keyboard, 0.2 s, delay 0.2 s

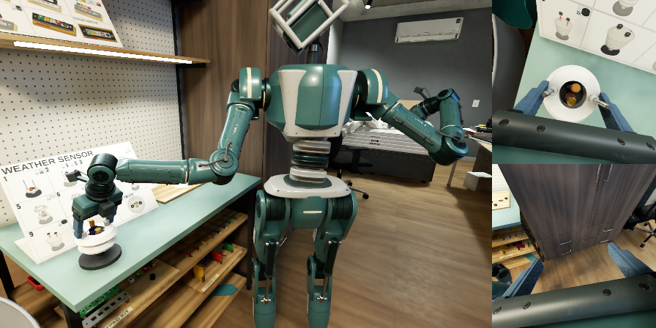R 700 162 1170, -52 53 67, 68 -22 70, 110. L -429 394 627, -38 90 20, 48 1 88, 83. Base. Camera 504, 0 31 95, 100 -1 0

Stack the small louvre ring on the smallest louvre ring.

L> f1 x10
